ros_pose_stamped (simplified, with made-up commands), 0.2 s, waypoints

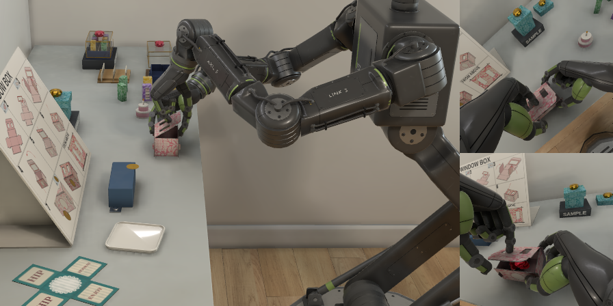R 561 -31 857, 9 76 -64, 100 -8 4, 32, tips 15 20 124, 15 88 125, 6 45 63, -10 43 56, -22 42 51. L 542 14 914, -31 -8 -95, -94 19 29, 19, tips 15 -23 125, 15 -71 125, 6 -44 74, -9 -40 66, -21 -39 60. Base. Camera 570 1713 1576, -8 -91 -41, -100 8 4
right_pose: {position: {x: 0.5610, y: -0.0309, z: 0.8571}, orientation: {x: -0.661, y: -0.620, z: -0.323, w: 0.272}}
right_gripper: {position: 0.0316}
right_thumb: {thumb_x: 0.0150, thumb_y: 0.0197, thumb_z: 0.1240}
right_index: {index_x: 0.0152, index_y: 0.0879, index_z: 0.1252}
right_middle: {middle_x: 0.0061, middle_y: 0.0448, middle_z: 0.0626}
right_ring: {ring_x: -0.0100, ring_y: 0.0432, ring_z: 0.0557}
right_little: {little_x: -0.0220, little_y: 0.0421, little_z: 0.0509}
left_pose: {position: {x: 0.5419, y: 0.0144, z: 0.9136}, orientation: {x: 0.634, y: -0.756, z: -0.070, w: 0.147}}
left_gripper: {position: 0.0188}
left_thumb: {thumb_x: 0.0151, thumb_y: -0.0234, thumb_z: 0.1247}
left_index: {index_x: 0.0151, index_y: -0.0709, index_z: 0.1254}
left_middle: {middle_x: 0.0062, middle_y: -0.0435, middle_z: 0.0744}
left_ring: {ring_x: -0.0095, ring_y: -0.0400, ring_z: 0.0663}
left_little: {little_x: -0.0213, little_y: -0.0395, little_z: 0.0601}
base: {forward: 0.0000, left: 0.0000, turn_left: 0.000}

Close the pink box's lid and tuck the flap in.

right_pose: {position: {x: 0.5614, y: -0.0312, z: 0.8565}, orientation: {x: -0.662, y: -0.620, z: -0.323, w: 0.271}}
right_gripper: {position: 0.0165}
right_thumb: {thumb_x: 0.0141, thumb_y: 0.0294, thumb_z: 0.1223}
right_index: {index_x: 0.0155, index_y: 0.0791, index_z: 0.1258}
right_middle: {middle_x: 0.0060, middle_y: 0.0449, middle_z: 0.0634}
right_ring: {ring_x: -0.0101, ring_y: 0.0435, ring_z: 0.0555}
right_little: {little_x: -0.0216, little_y: 0.0421, little_z: 0.0510}
left_pose: {position: {x: 0.5346, y: 0.0144, z: 0.9057}, orientation: {x: 0.633, y: -0.753, z: -0.084, w: 0.160}}
left_gripper: {position: 0.0183}
left_thumb: {thumb_x: 0.0144, thumb_y: -0.0237, thumb_z: 0.1242}
left_index: {index_x: 0.0147, index_y: -0.0695, index_z: 0.1252}
left_middle: {middle_x: 0.0061, middle_y: -0.0435, middle_z: 0.0745}
left_ring: {ring_x: -0.0093, ring_y: -0.0400, ring_z: 0.0659}
left_little: {little_x: -0.0212, little_y: -0.0395, little_z: 0.0601}
base: {forward: 0.0001, left: 0.0000, turn_left: 0.000}
